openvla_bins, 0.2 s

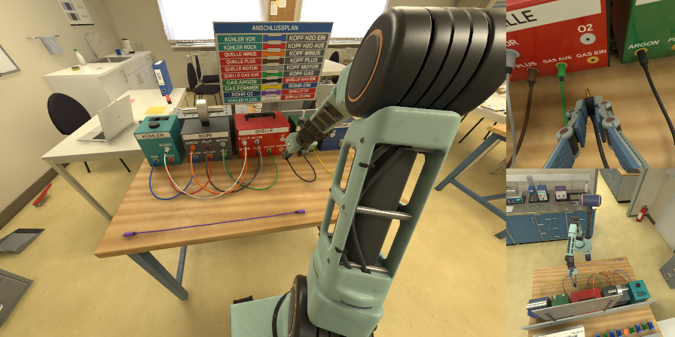R 154 -61 777, -15 25 96, 96 -18 20, 13. Base. Head -9 41. Camera 546, 0 -75 -66

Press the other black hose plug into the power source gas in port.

127 128 148 128 141 141 0 128 128 128 128 128
